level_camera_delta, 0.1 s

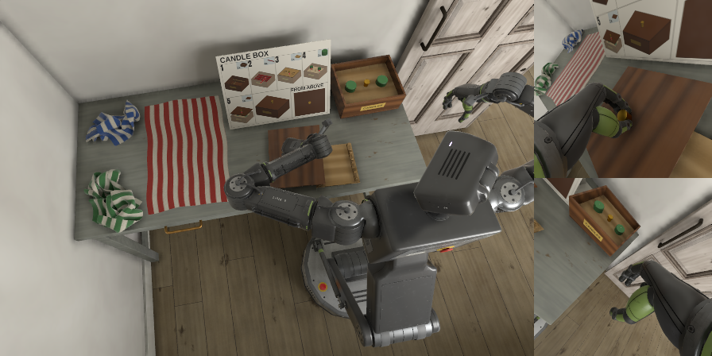R 631 1021 641, 7 98 -19, -36 20 91, 55, tips 15 12 124, 24 82 126, 6 82 125, -10 40 66, -22 39 60. L 88 1182 561, 10 99 4, 88 -7 -46, 10, tips 15 -32 125, 25 -56 126, 6 -57 125, -10 -43 56, -22 -41 51. Base. Camera 2052, -2 93 36, 100 2 0

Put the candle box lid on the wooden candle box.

R500500500i500499500m500500500r500500500l500500500 L502491500499500506490t502487497i498509497m500506498r500500500l501501500 B500500500
